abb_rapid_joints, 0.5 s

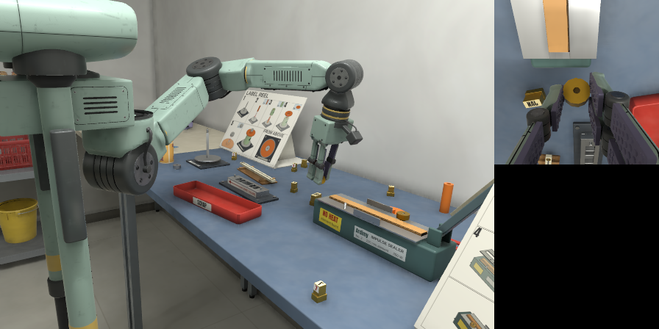R joints -35 116 84 100 68 102 25, 682 -111 979, 1 20 -98, -100 2 0, 24. Torso joints 618. Base. Camera 17 -745 1246, 55 79 -27, 82 -56 2
MoveAbsJ [-35.2,116.0,83.7,100.3,68.5,101.6,24.9], vmax, fine, tool0;
g_MoveTo 24.5;
Set_torso [618.1];
Set_base [0.0,0.0,0.0];

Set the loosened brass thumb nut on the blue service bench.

MoveAbsJ [-55.5,105.0,74.3,109.4,66.0,92.5,32.8], vmax, fine, tool0;
g_MoveTo 19.8;
Set_base [-0.1,0.1,0.0];
